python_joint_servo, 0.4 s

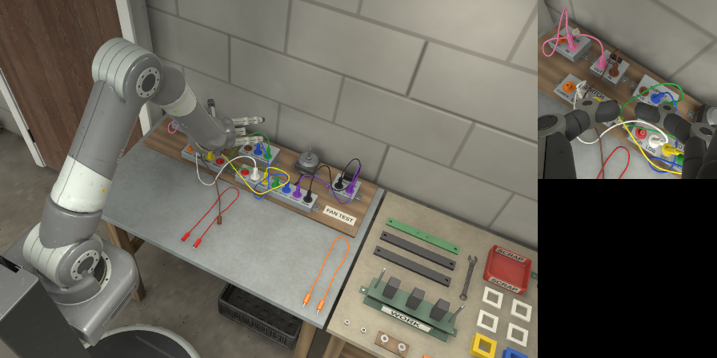R joints 7 34 0 119 -40 -29 110, 709 11 203, 69 23 -69, 47 -87 18, 17, tips 0 -21 158, 30 125 157, 0 19 160, -30 120 161. Torso joints 843. Base. Camera -219 -559 1289, 59 25 -77, 46 -89 6
arm.servo_j([0.119, 0.597, 0.005, 2.082, -0.700, -0.500, 1.916])
arm.gripper.move(0.017)
arm.move_thumb(0.000, -0.021, 0.158)
arm.move_index(0.030, 0.125, 0.157)
arm.move_middle(0.000, 0.019, 0.160)
arm.move_ring(-0.030, 0.120, 0.161)
torso.move(0.843)
base.move(0.000, 0.000, 0.000)

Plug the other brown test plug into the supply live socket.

arm.servo_j([-0.252, 0.474, -0.296, 2.204, -0.557, -0.065, 1.636])
arm.move_thumb(0.000, -0.022, 0.158)
arm.move_middle(0.000, 0.020, 0.160)
arm.move_ring(-0.030, 0.123, 0.158)
